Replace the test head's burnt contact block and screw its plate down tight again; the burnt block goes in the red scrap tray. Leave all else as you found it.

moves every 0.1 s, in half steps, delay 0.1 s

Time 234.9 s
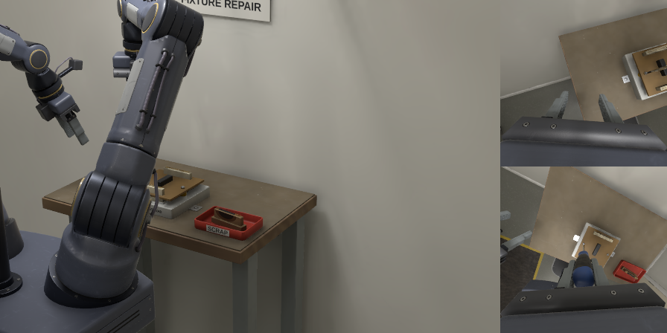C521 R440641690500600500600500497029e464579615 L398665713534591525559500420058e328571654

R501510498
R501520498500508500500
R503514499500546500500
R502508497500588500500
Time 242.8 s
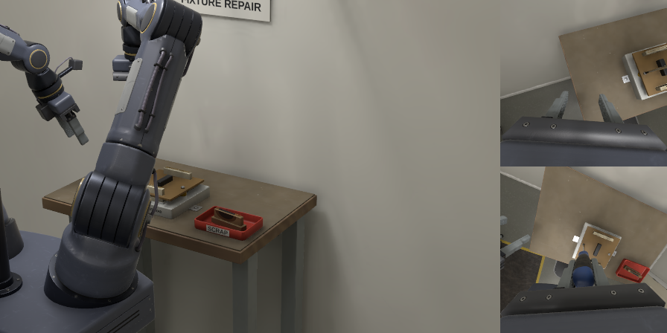C521 R440643690500600500599500484029e463578616 L398665713534591525560500420058e328571654

R502508497500616500500
R502508497500614500500
R500508496500614500500
R500508496500614500500
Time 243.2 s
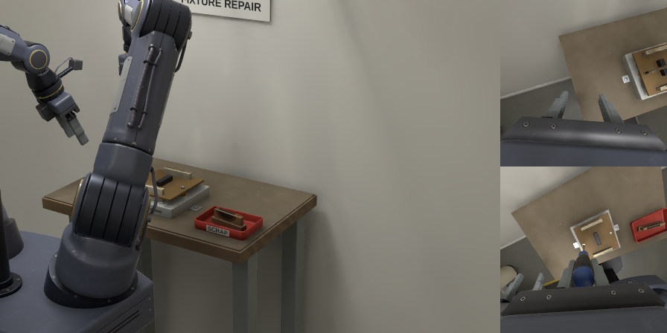C521 R440643690500600500555500416029e459576614 L398665713534591525559500420058e328571654

R500508496500612500500
R500508496500616500500
R500508496500616500500
R499508495500616500500e468490495
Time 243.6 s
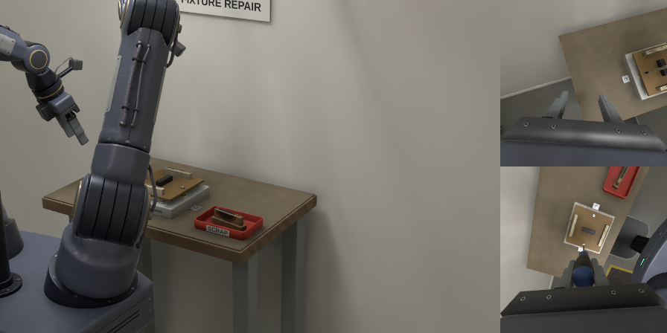C521 R440643690500600500476500403029e454574613 L398665713534591525559500420058e328571654

R499508495500616500500
R498508496500612500500
R498508496500614500500
R498508496500616500500
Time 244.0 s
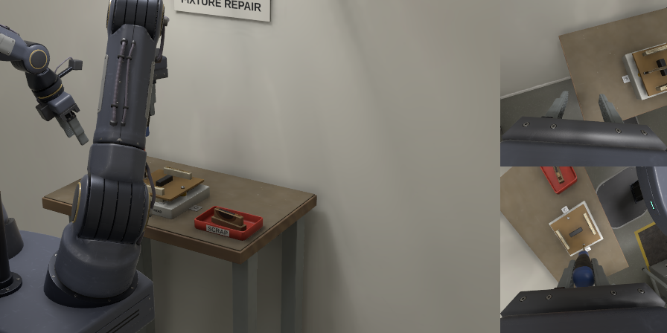C521 R440643689500600500412500453029e448573612 L398665713534591525559500420058e328571654

R499508497500614500500
R499508497500616500500
R498508499500614500500
R498508499501614498500
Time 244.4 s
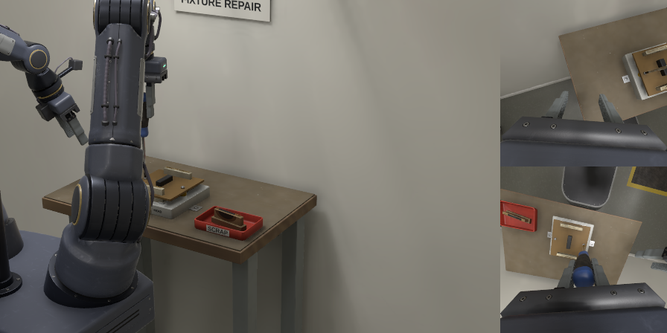C521 R439643689500600500406500535029e442572612 L398665713534591525559500420058e328571654

R498508499501616498500e461504502
R500508500500612500500e461504502
R500510500500616500500
R500510500501614498500
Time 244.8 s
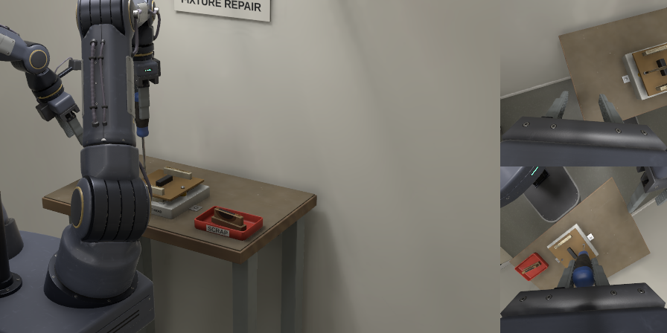C521 R439643690500600500463500593029e435572612 L398665713534591525559500420058e328571654

R501510498501614498500
R503510499500614500500
R503510499500612500500
R501510498501614498500
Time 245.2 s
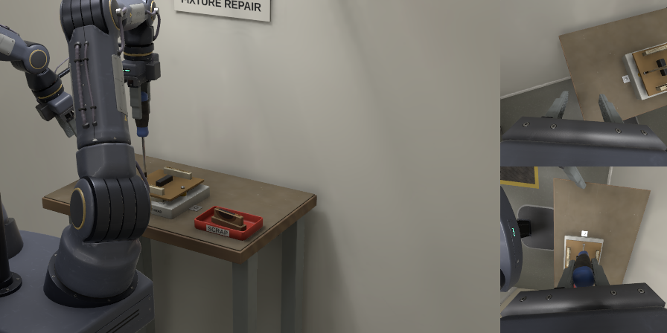C521 R439643690500600500544500590029e428574613 L398665713534591525559500420058e328571654

R501510498501614498500
R504510498500616500500
R504510498500608500500e463518511
R502510497500570500500
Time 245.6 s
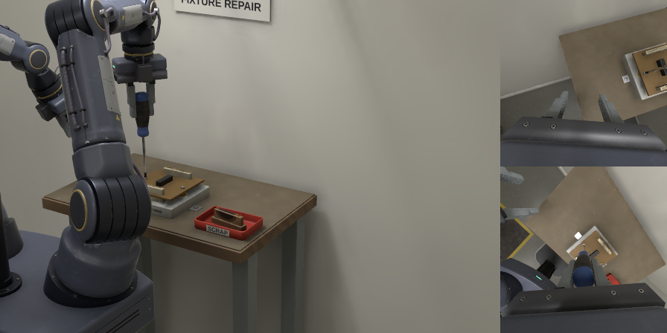C521 R439643690500600500596500528029e422576614 L398665713534591525559500420058e328571654

hold
hold
hold
R499498497
R499488497500494500500
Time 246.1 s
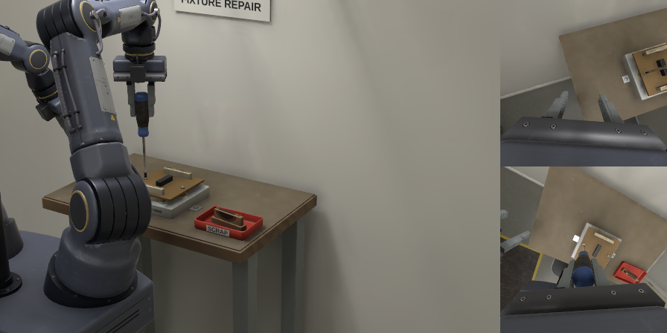C521 R440643690500600500600500498029e419577615 L398665713534591525559500420058e328571654

R500486496500454500500
R500492496500412500500
R499496497500390500500
R498498496500390500500
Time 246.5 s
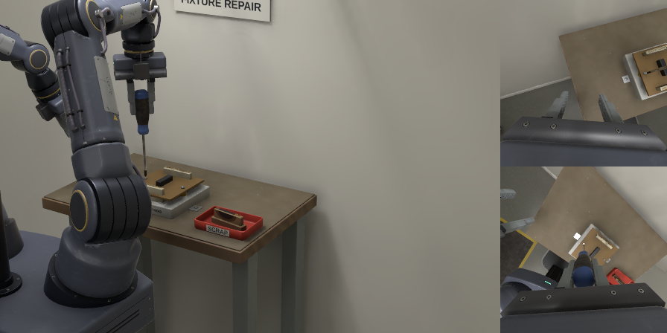C521 R439642690500600500598500521029e422576614 L398665713534591525560500420058e328571654

R499498495500390500500
R499498495500388500500
R500498496502388501500
R500498496499386502500
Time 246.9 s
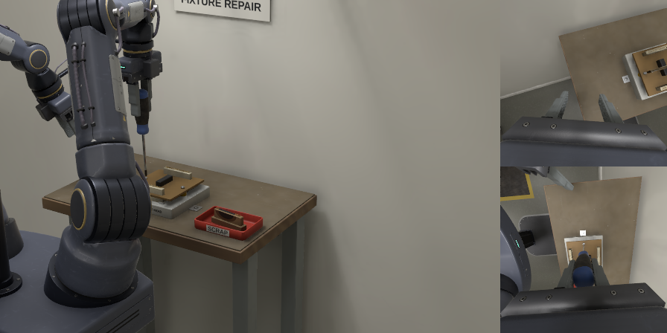C521 R439642690501600500542500591029e428573613 L398665713534591525559500420058e328571654

R501498494499390502500e526496499
R501498494500390500500
R501498494500388500500
R500498496500388500500
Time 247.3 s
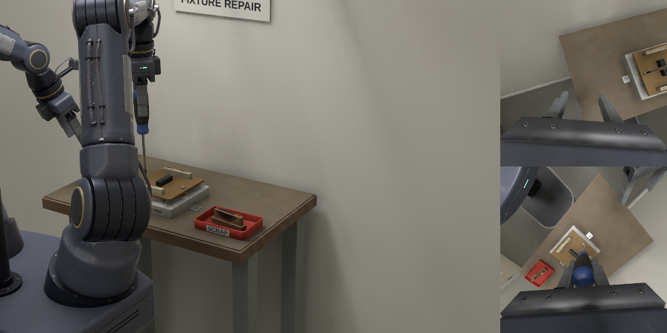C521 R439642690500600500470500596029e435572612 L398665713534591525559500420058e328571654

R502498497500386500500
R503498495500386500500
R503498495500386500500
R504500498500386500500
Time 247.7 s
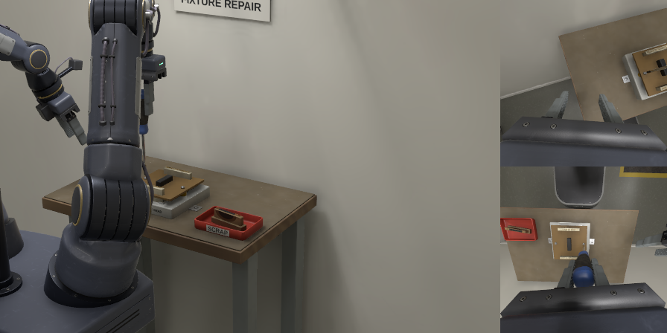C521 R439642689500600500406500533029e442572612 L398665713534591525559500420058e328571654

R503498499500388500500
R503498499500386500500
R504498498500390500500
R504498498500388500500
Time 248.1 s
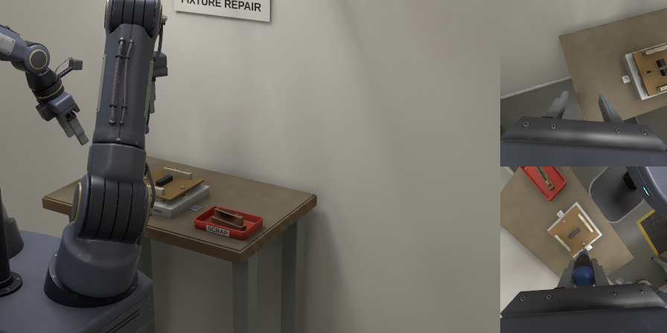C521 R440642689500600500413500451029e448572612 L398665713534591525559500420058e328571654

R501498498500386500500e520508505
R500498500500386500500
R500500500500386500500
R501498498500388500500
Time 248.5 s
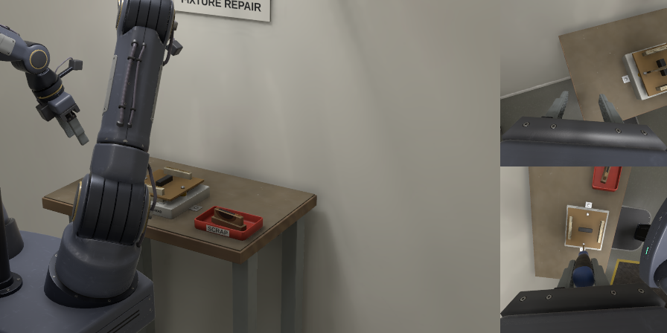C521 R440642690500600500478500403029e453574613 L398665713534591525559500420058e328571654

R501498498500390500500
R500498500500388500500
R498498499500386500500
R498498499500388500500
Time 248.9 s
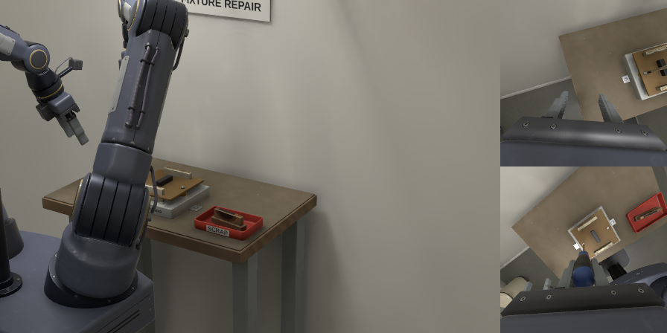C521 R440642690501600500558500418029e458576614 L398665713534591525560500420058e328571654

R498498499500388500500
R498500499499394502500
R499500497499432502500
hold
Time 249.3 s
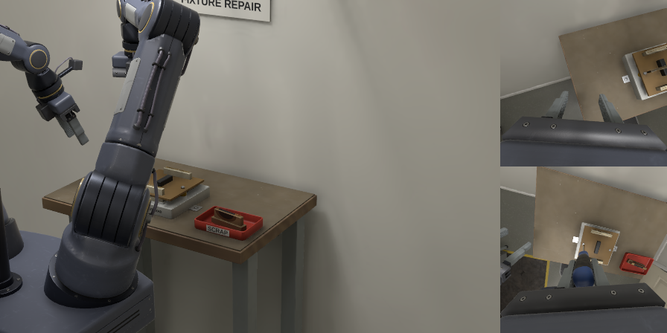C521 R440642690500600500599500486029e463579616 L398665713534591525559500420058e328571654

hold
hold
R499508497503498499500
R499516497503506499500
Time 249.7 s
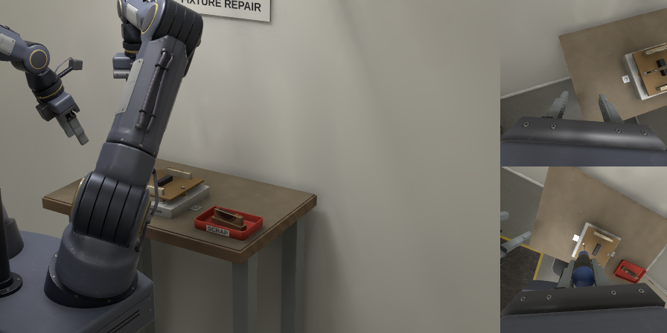C521 R440642690500600500600500496029e464579616 L398665713534591525559500420058e328571654

R502512497500546500500e488494497
R504506498500588500500
R502506497500606500500
R502506497500612500500
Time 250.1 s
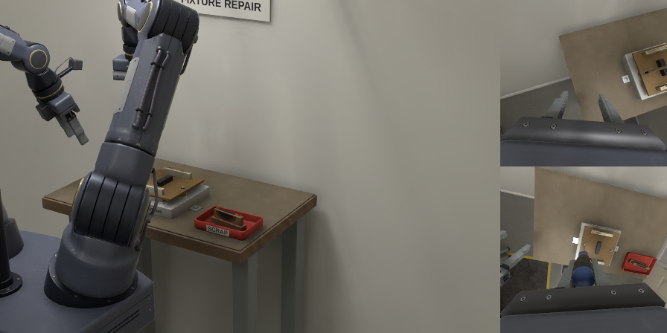C521 R440643690500600501594500465029e462577615 L398665713534591525559500420058e328571654

R502506497500612500500
R502506497500612500500
R500506496502614501500
R500506496502612501500
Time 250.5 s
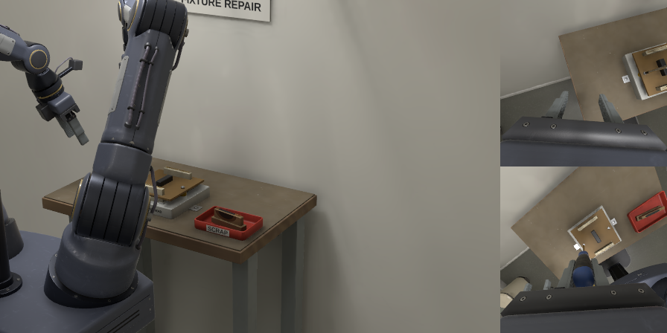C521 R440643690500600500539500408029e457575614 L398665713534591525559500420058e328571654

R500506496502614501500
R499506497502612501500
R499506497502612501500
R499506497502610501500e469494498
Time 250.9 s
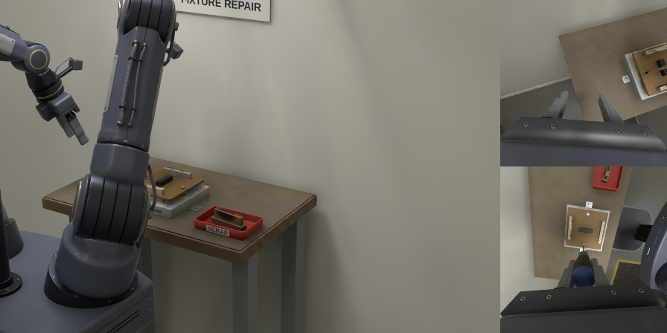C521 R440643689500600500458500409029e452574613 L398665713534591525559500420058e328571654

R499504497502610501500
R497504498502614501500
R497504498502614501500
R498504499503614499500
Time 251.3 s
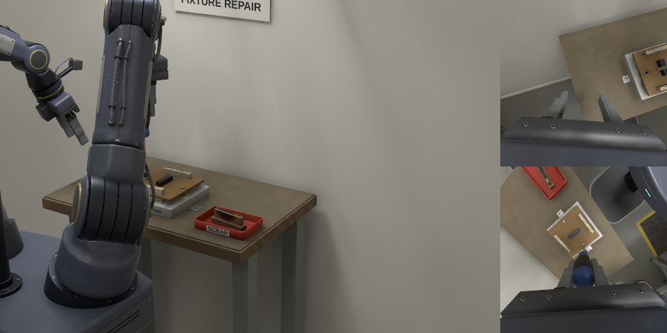C521 R440644689500600500405500468029e446572612 L398665713534591525559500420058e328571654

R498504499502614501500
R498504499502612501500
R497504501501614498500
R497504501501614498500
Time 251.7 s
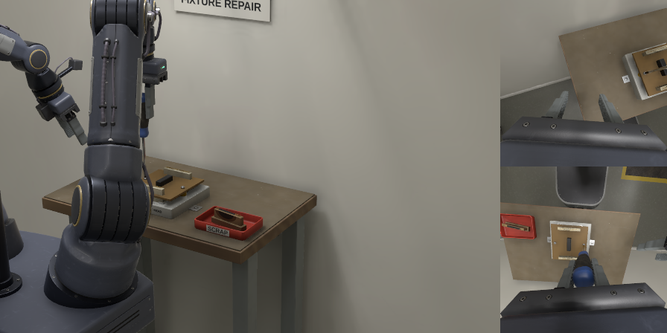C521 R439644689500600500408500538029e441572612 L398665713534591525560500420058e328571654

R500504500503616499500e461502502
R503504499502610501500
R501504498503570499500
R501504498501530498500
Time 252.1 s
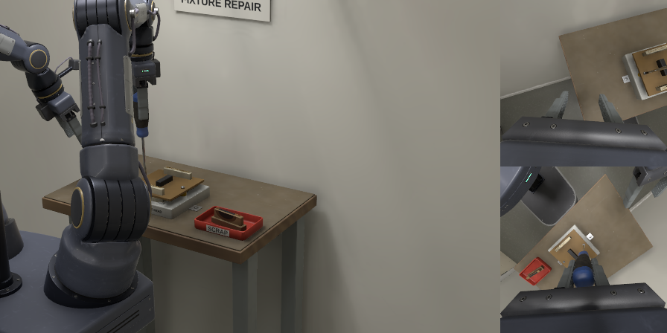C521 R439644689500600500471500596029e434572612 L398665713534591525560500420058e328571654

hold
hold
R501494498500496500500 L508494495499504497500
R499484497500486500500 L515488490499508495500
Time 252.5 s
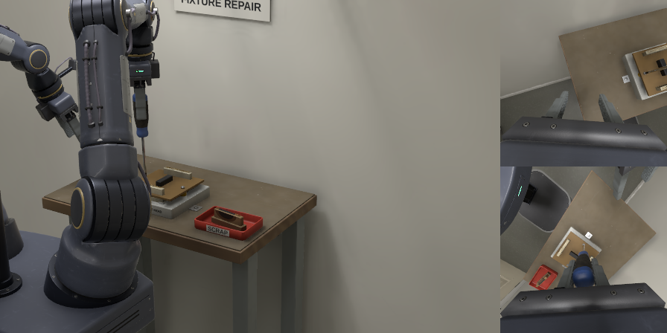C521 R439644690500600500481500598029e433573612 L398665713534591525559500420058e328571654

R499470497503486499500 L526478483497514489500
R500462496 L535470477494522482500
R500460496500498500500 L544466473495526478500
R502462497499498502500 L547464472493528477500
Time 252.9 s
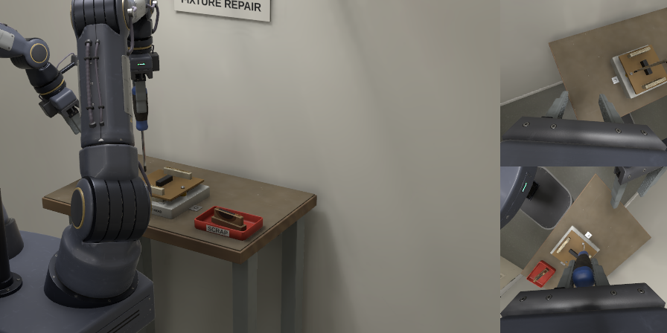C521 R439639689500600501474499597029e434572611 L403661710543588518551493414058e326572654

R507462492504492509500 L547464472493528477500
R513464487510484518500 L548462471494528475500
R517478484514478523500 L547460468494528475500
R518496483515476525500 L546460470493528477500e476534539
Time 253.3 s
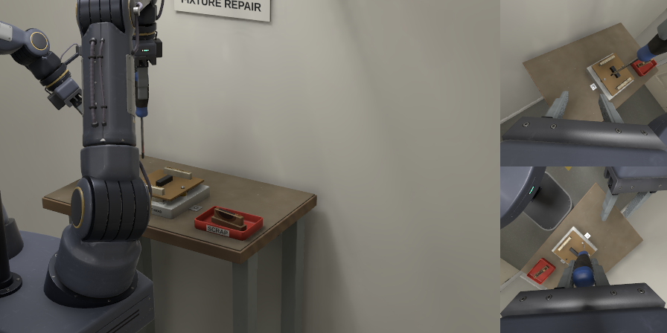C521 R440631689494600504468494595029e438570608 L413654704560580503530482406058e322575657

R519504484514476527500 L545462471493528477500
R519504484514476527500 L543462472493528477500
R518504483516476528500 L545460469491528476500
R517504480517476526500 L543460468493528477500
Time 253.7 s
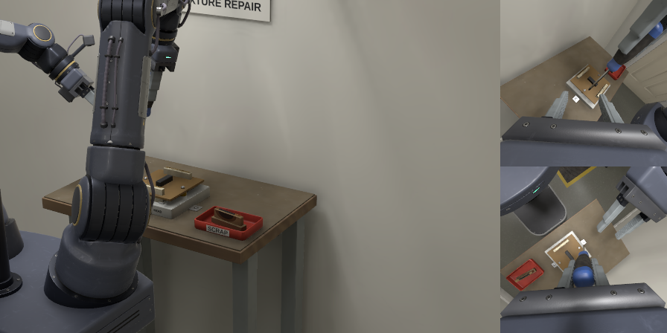C521 R444631686473596512455477586029e448567601 L423645699572568486506473404058e318582665

R519504481515476525500 L542460469493528477500
R519502481515476525500 L541460471493528477500
R519502481514474527500 L541462471493528477500
R519502481514474527500 L539462470493526477500
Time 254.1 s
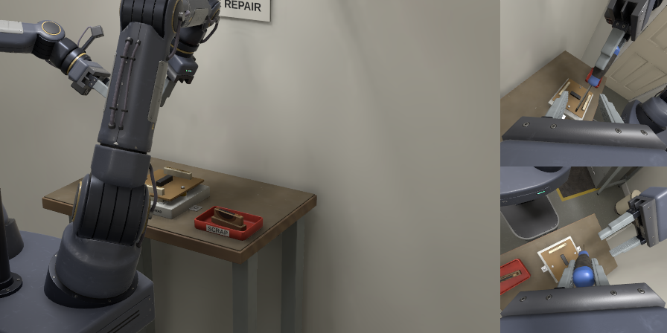C521 R447632682453587516447458573029e458567597 L432637692577554466481469407058e318591676

R520502479515476525500 L539462470493526477500
R517502480514478523500 L535464472494524480500
R512500484510484518500 L525474478496518484500
R506500490504490512500 L515482486497512489500
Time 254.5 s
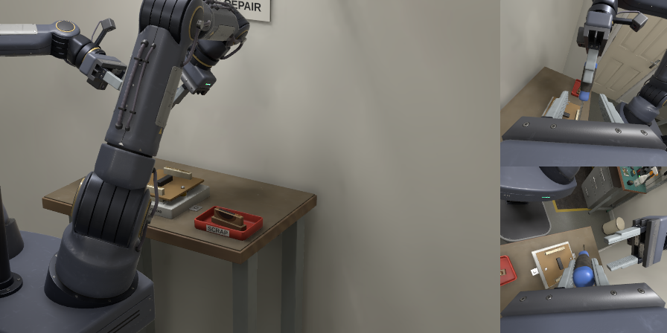C521 R451633679437576515445442560029e466570597 L439630687577540451461469413058e323601686

R503498495501494505500
hold
hold
hold
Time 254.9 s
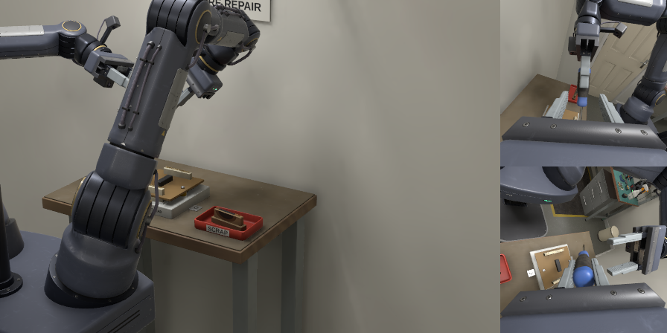C521 R452633677430570512445436554029e468571598 L442627685576534444453470417058e325603689

hold
R499500497
hold
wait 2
L507502492
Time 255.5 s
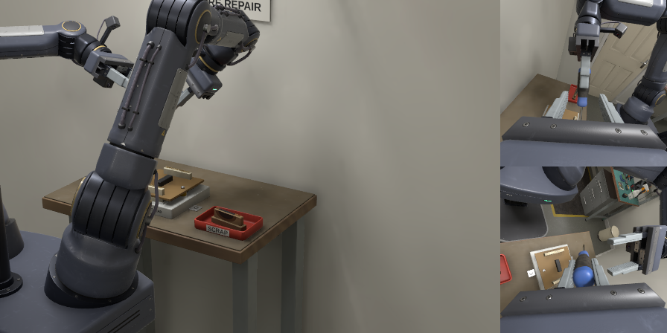C521 R452633677430571512445436554029e468571598 L442627685576535444453470417058e325603689

L515506486
L531512476
L540518468500498500500
R499500497 L545520464
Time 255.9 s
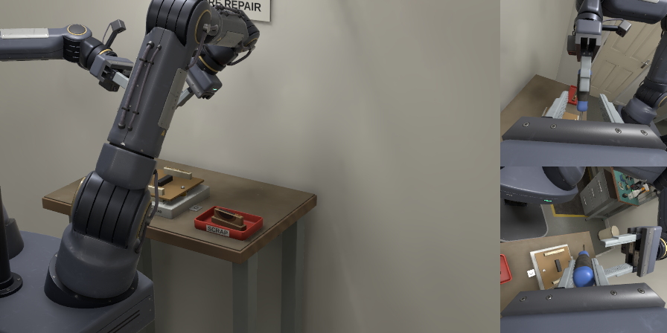C521 R452633677430571512445436554029e468571598 L447629682576535444453470417058e327604690

L541520466
R499498497 L532514475
L519510484
L508504491
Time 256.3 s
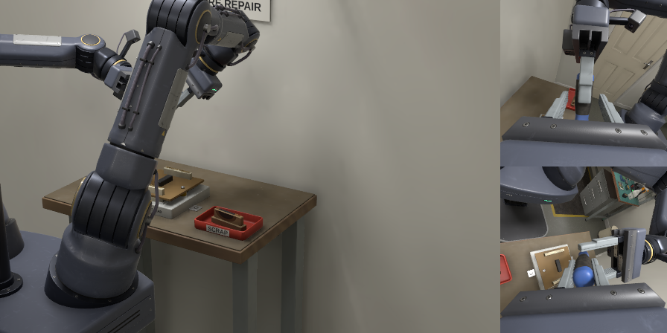C521 R452633677430571512445436554029e468571598 L454633677576535445453470417058e333605693

hold
hold
L499498497501500498460
L499498497501500498460
L499498497500500500460
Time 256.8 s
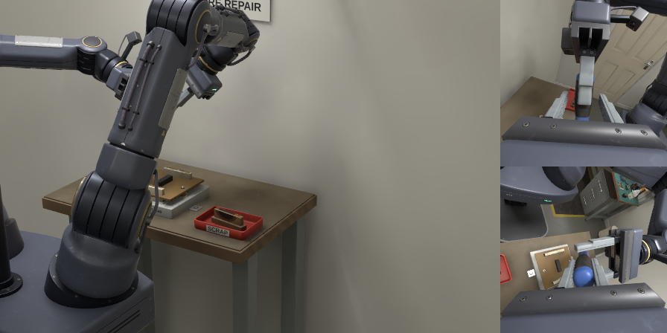C521 R452633677430571512445436554029e468571598 L455633676576534445453470417058e334605693

hold
L499498497500500500460
L499498497500500500467
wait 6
R499500497500500500525
hold
hold
hold
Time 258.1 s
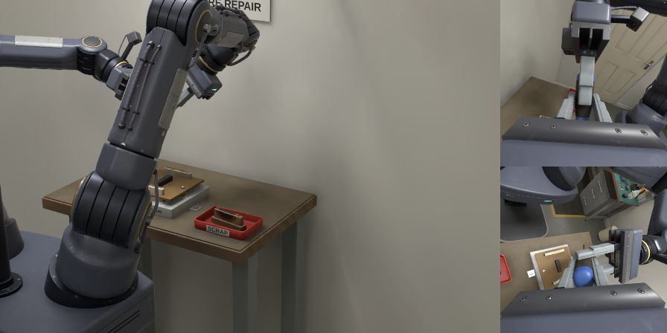C521 R452633677430570512445436554029e468571598 L455634676576534445453470417033e334605693

hold
hold
hold
hold
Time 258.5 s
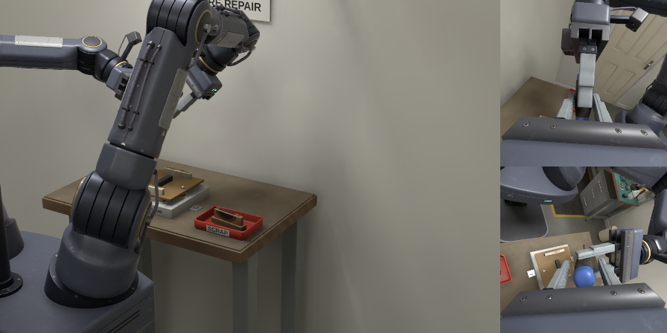C521 R452633677430570512445436554054e468571598 L455633676576534445453470417033e334605693

R504492498
R512484496
R527470493
R546454490
R557442487 L499502502502498501500
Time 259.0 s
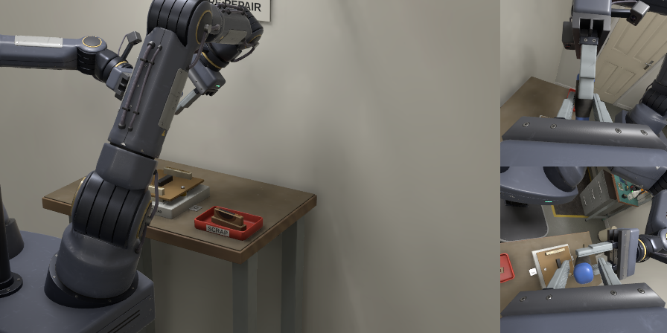C521 R455630677430570512445436554054e469571598 L455633676576534445453470417033e334605693

R560438485e510504503 L496506507501494503500
R552448487500500500540 L492512516499488509500
R533462492502500501540 L487518529501480514500
R518480494500500500540 L483526539503474518500
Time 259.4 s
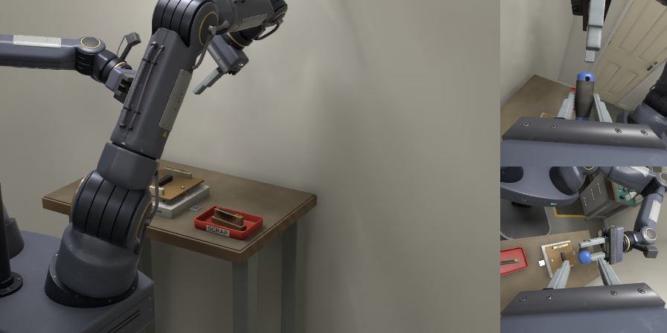C521 R466619675430571513445436554054e471572598 L455634677577536447456470415033e333603692

R507492497500500500540 L481528542502470520500
R501498498500500500534 L481530542502468520500
L481530542502470520500
L478530545501470522500
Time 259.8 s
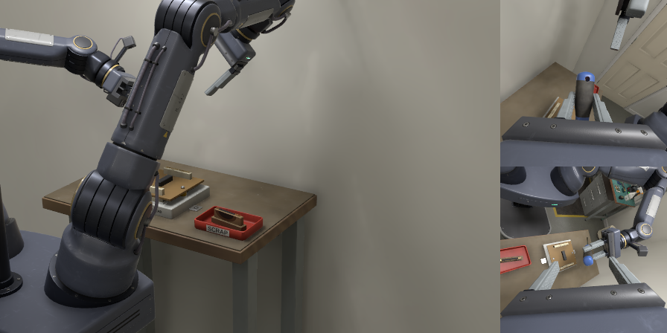C521 R470616674430570513445436554095e472572598 L451640685580547463478466409033e330595685

L479530543501470522500
L478530545502468520500
L478530545502468520500
L476530544502468520500
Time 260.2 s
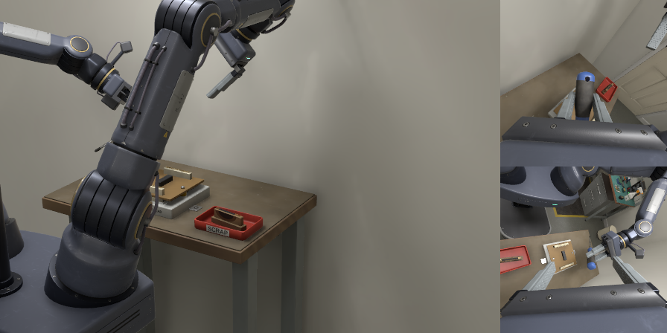C521 R470616674430570513445436554110e472572598 L447648697578561484508466406033e332586679

L477530542502470520500
L476528544502470520500
L476526544502470520500
L477528542501470522500
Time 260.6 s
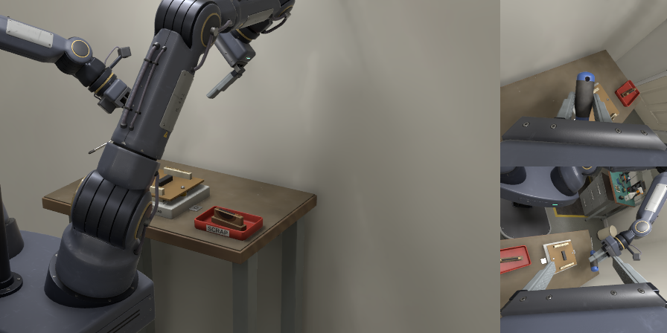C521 R470616674430570513445436554110e472572598 L442655707570572502534470411033e337580673

L476528544501468522500
L474528543502468520500
L472526542502468520500
L473528540501470522500
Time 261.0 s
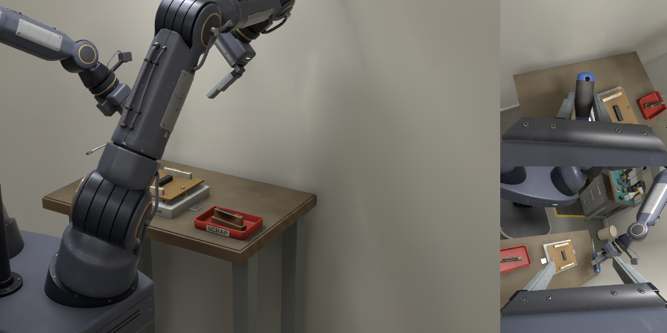C521 R470616674430570513445436554110e472572598 L437661716556581518557478421033e346575669

L473528540501470522500
L475526541502468520500
L473526540502468520500
L473538537502470520500
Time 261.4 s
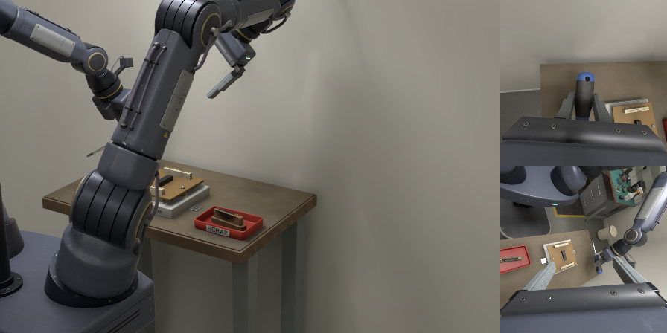C521 R470616674430570513445436554110e472572598 L432668726537588529576489436033e357574668

L476558532501474517500
L484574523502482513500
L492578509
L497566501
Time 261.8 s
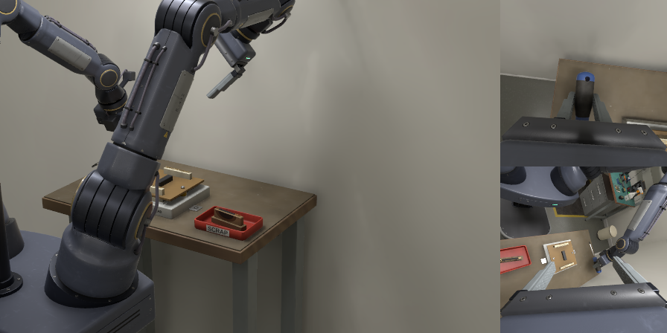C521 R470616674430570513445436554110e472572598 L427678733521591535587499451033e370577670

L497546498
L499524497500500500525
hold
hold
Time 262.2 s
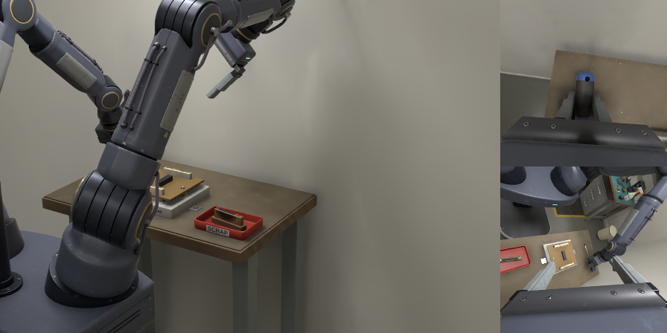C521 R470616674430570513445436554110e472572598 L427691733519591536588500452033e375581673

hold
hold
hold
hold
